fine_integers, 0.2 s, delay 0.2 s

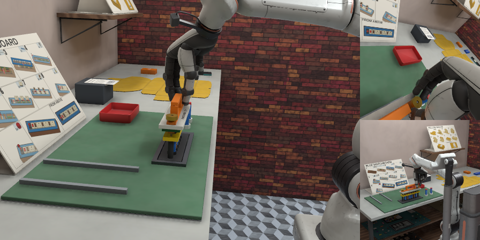R 542 -62 131, 1 1 -100, 57 -82 0, 29, tips 21 42 176, 33 91 178, 9 92 178, -14 57 94, -30 56 83. Base. Camera 439 895 368, 10 -95 -30, -99 -12 4
54182,-6197,13103,-29895,-9439,-148,2855,2132,4168,17646,3349,9147,17809,902,9159,17837,-1393,5696,9401,-3014,5587,8347,0,0,0

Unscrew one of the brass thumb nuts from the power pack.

54213,-6182,13052,-29781,-9826,19,1795,2133,4668,17646,3349,8647,17809,902,8559,17737,-1395,5697,9400,-2973,5595,8438,3,-2,0
